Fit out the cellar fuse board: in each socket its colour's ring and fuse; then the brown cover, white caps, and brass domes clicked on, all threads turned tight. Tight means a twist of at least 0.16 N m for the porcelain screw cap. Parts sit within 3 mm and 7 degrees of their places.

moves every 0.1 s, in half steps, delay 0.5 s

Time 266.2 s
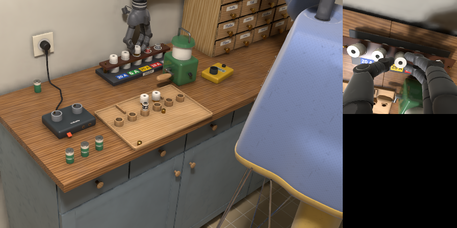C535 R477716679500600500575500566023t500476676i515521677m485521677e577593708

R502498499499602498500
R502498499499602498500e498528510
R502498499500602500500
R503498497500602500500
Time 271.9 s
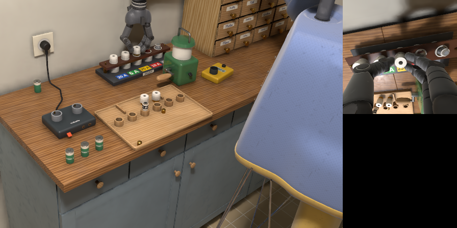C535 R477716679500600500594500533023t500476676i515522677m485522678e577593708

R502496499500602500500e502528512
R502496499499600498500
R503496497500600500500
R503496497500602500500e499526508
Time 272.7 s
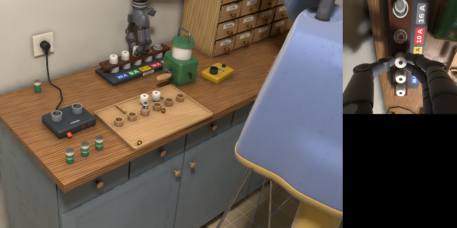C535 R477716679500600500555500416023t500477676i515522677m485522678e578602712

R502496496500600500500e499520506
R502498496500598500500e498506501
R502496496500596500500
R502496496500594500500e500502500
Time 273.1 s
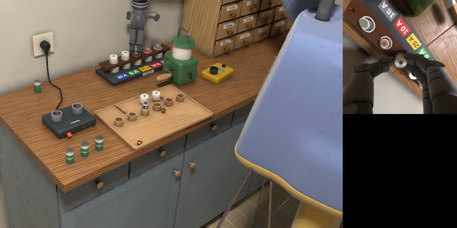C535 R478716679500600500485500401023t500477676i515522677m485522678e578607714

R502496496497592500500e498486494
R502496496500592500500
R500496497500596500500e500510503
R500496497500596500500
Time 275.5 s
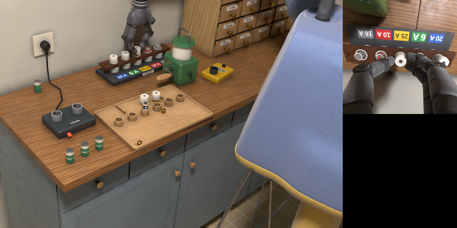C535 R478714679500600500433500426027t500475676i515525678m485525678e578597711

R499498498501400502500
R500496497501396502500
R502496496501396502500e492476484
R498496494501396502500
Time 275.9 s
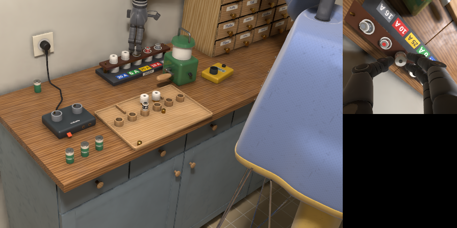C535 R478714679500600500496500400030t500473676i515525678m485525678e578592708

R498496494503396500500
R500496497503396500500e491474479
R502496496500396500500
R502496496500396500500e492472478
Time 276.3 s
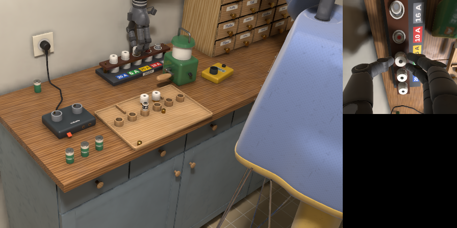C535 R477714679500600500564500423030t500473676i515526678m485525678e577589706

R501498494500398500500
R501496494501398502500
R501498494501396502500e490472475
R502498496500396500500
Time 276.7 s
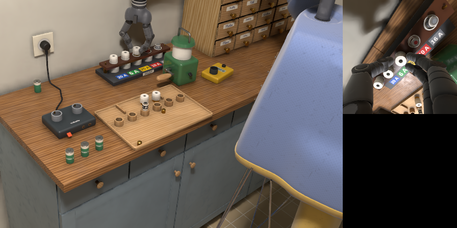C535 R477714679500600500599500488030t500473676i515526678m485525678e576582702

R503498497500396500500
R503502497500396500500e487476475
R503504497501396502500
R502506496501396502500
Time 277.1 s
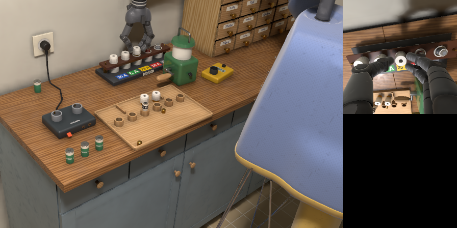C535 R477714678500600500581500558030t500473676i515526678m485525678e574576697

R503504497501418502500
R502500499500458500500
hold
hold
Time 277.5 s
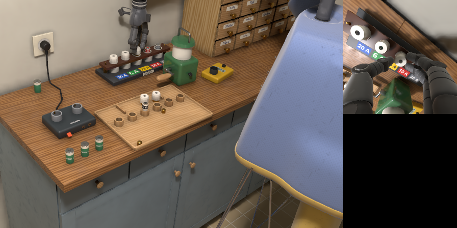C535 R477715678500600500510500600030t500473676i515526678m485525678e572567690

hold
R502496496500508500500t500504500i500495500m500494499
R502496496500516500500e500518516
R500498497500532500500m500498500
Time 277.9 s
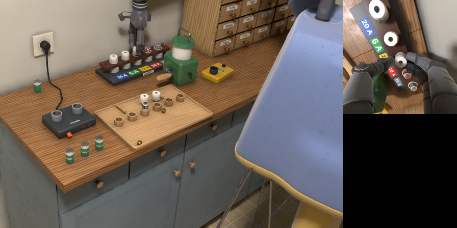C535 R478716678500600500472500596030t500473676i515526678m485525678e571565687

R499498498500550500500t500502499i500498499m500497499
R497498497500574500500t500509497i500493497m500492497
R497498497500594500500t500515494i500488495m500487495
R499498498500602500500t500516494i500488496
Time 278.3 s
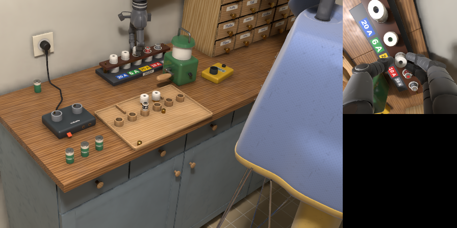C535 R478716678500600500478500597026t500475676i515524678m485523678e571566688

R499498498500604500500t500516494i500488496m500487496e503536526
R499496498500604500500
R500496497500604500500
R502498499499602498500
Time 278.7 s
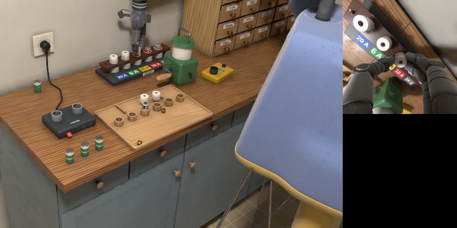C535 R477716678500600500518500598024t500476676i515522678m485522678e572570692

R502498499499602498500e499536521
R502498499500604500500
R502496499500604500500
R502498499500604500500e500534518
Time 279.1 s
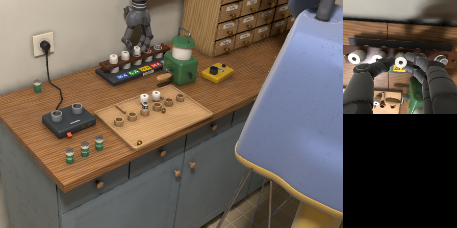C535 R477717679499600500586501552023t500476676i515522677m485522678e575579699

R502498499499604498500
R502496499499604498500
R502498499500604500500e501534517
R503498497500604500500
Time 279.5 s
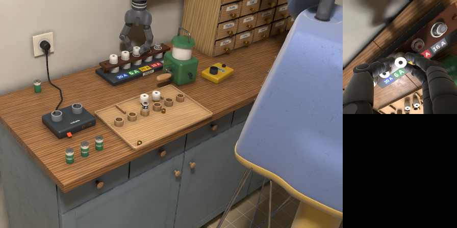C535 R477717679499600500598501480023t500476676i515522677m485522678e576586704

R503498497500604500500
R503498497499602498500e500532513
R503498497499602498500
R502498496499602498500e499528511
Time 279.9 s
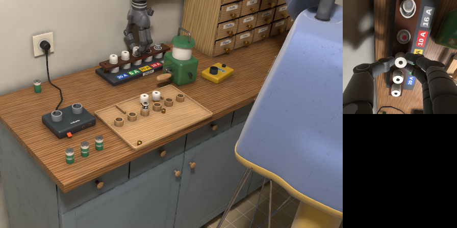C535 R477717679500600500565500424023t500476676i515522677m485522678e577590707

R502496496500600500500
R502498496500598500500
R502498496500598500500e499526508
R502498496499600498500
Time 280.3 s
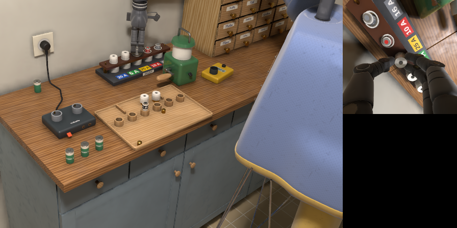C535 R477717679500600500497500400023t500476676i515522677m485522678e578596710

R502498496499600498500
R502498496500600500500e502524509
R502498496500598500500
R501498494500598500500
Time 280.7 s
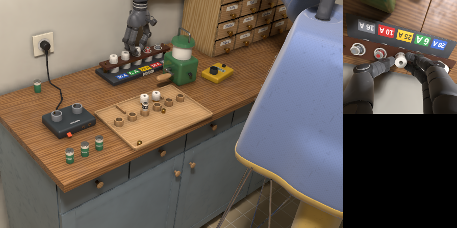C535 R478717679500600500425500434023t500477676i515522677m485522678e578603713

R499498496500600500500e498524507
R500498497500596500500
R500498497500562500500
R500496497500526500500
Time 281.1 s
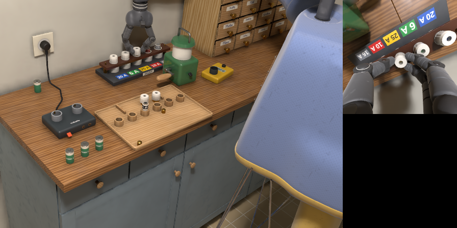C535 R478717679500600500400500500023t500477676i515522677m485522678e578607714

hold
hold
R502496499500494500500t500513496i500491497m500490497e500490497
R502496499500486500500t500505499i500496499m500496499e502474493
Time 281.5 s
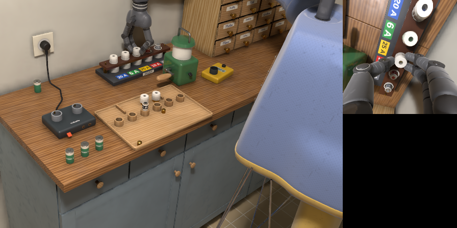C535 R478717678500600500417500556023t500477676i515522677m485522678e578610715

R502494499500460500500t500499500i500501500m500501500e500462487
R502492499500432500500t500498500i500502500m500502500
R502490499501414502500e502476493
R502488499501408502500e498476491
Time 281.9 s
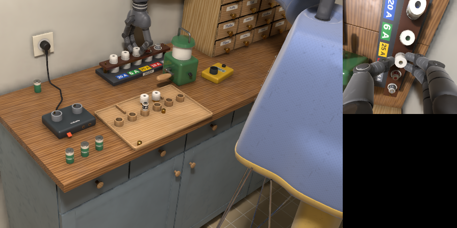C535 R478717678500600500420500560023t500477676i515522677m485522678e578611715

R500488497500404500500e498476491
R500492497500402500500t500501500e498480491
R499494498501400502500e497480490
R500498500501400502500t500501500m500502500
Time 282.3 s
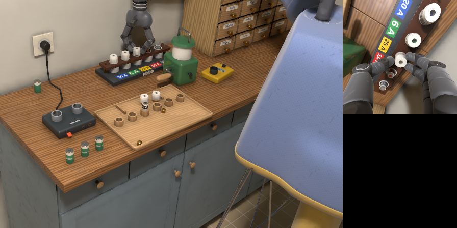C535 R478717679500600500404500528028t500474676i515524678m485524678e578605713

R500496500501400502500t500499500i500501500
R499496498502400499500e493478488
R500498497502404499500t500498500
R497496497501408502500
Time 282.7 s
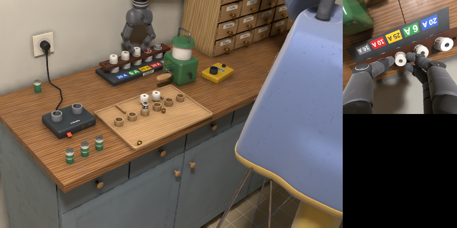C535 R478715679500600500408500460027t500474676i515524678m485524678e578599711

R500498497501408502500
R499496498500404500500
R499496496502400499500
R497496497501398502500
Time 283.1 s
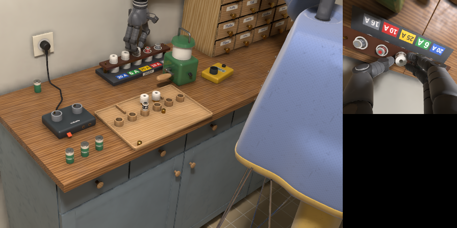C535 R478715679500600500465500406029t500474676i515525678m485526678e577593708

R498496494501396502500e494476484
R500498497500396500500
R499496496501398502500e491472479
R499498496501398502500
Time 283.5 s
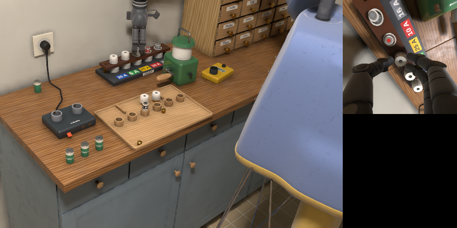C535 R477715680500600500524500403030t500473676i515525678m485526678e577590707

R501496494501398502500
R502496496500396500500e489474478
R502496496500396500500
R501496494501398502500
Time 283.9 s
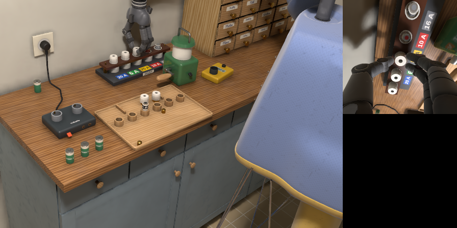C535 R477715679500600500584500446030t500473676i515525678m485526678e576585704

R501498494501398502500e490472475
R502496496501398502500
R502498496501396502500
R503502497502394499500
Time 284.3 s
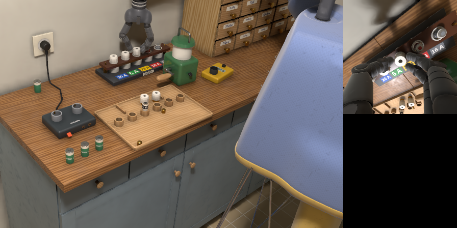C535 R477715679500600500598500517030t500473676i515525678m485526678e575578699

R503504497502394499500e481476467
R502506496500396500500
R503504497501406502500
R503502497501442502500e493500495
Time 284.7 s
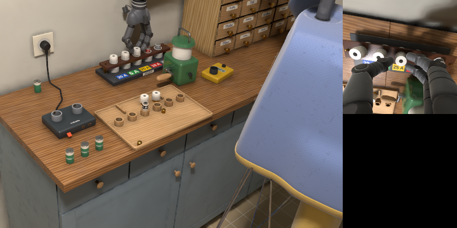C535 R477715678500600500561500579030t500473676i515525678m485526678e573571693

R502498499500478500500
hold
hold
R501498494500508500500t500503500i500497500m500496500e500516513
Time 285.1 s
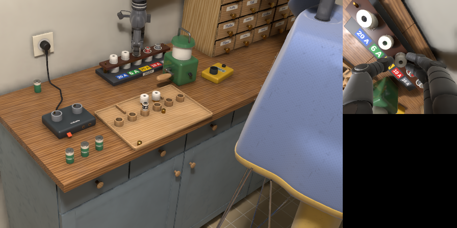C535 R477717678500600500482500598030t500473676i515525678m485526678e570564685

R501498494500516500500t500504500i500496500m500495500e506526526
R500498497500532500500i500496500e511546545
R499498498500550500500t500500501i500501501m500501500
R499498498500574500500t500505498i500496499m500494498
